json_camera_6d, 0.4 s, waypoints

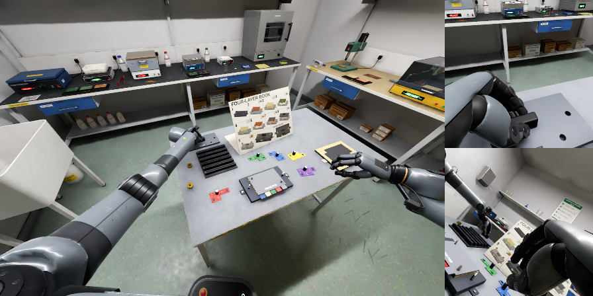R 441 83 571, -51 27 82, -60 -79 -12, 15, tips 17 31 124, 25 62 124, 6 62 124, -13 40 67. L -136 -57 910, 53 42 74, 39 65 -65, 10, tips 16 -34 123, 25 -60 125, 6 -61 124, -13 -40 61. Base. Head 3 45. Camera 632, 0 -71 -70
{"right": {"position": [0.441, 0.083, 0.571], "rotation": [-0.612, 0.553, -0.565, -0.604, -0.788, -0.118], "gripper": 0.015, "thumb": [0.017, 0.031, 0.124], "index": [0.025, 0.062, 0.124], "middle": [0.006, 0.062, 0.124], "ring": [-0.013, 0.040, 0.067]}, "left": {"position": [-0.136, -0.057, 0.910], "rotation": [0.753, -0.634, -0.177, 0.393, 0.649, -0.652], "gripper": 0.010, "thumb": [0.016, -0.034, 0.123], "index": [0.025, -0.060, 0.125], "middle": [0.006, -0.061, 0.124], "ring": [-0.013, -0.040, 0.061]}, "base": [0.000, 0.000, 0.000], "head": [0.047, 0.779]}

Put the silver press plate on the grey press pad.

{"right": {"position": [0.441, 0.083, 0.570], "rotation": [-0.612, 0.554, -0.565, -0.604, -0.788, -0.119], "gripper": 0.015, "thumb": [0.017, 0.031, 0.124], "index": [0.025, 0.062, 0.124], "middle": [0.006, 0.062, 0.124], "ring": [-0.013, 0.040, 0.067]}, "left": {"position": [-0.137, -0.066, 0.901], "rotation": [0.753, -0.633, -0.177, 0.392, 0.649, -0.652], "gripper": 0.000, "thumb": [0.021, -0.066, 0.108], "index": [0.023, -0.042, 0.117], "middle": [0.006, -0.046, 0.117], "ring": [-0.013, -0.041, 0.057]}, "base": [0.000, 0.000, 0.000], "head": [0.045, 0.779]}
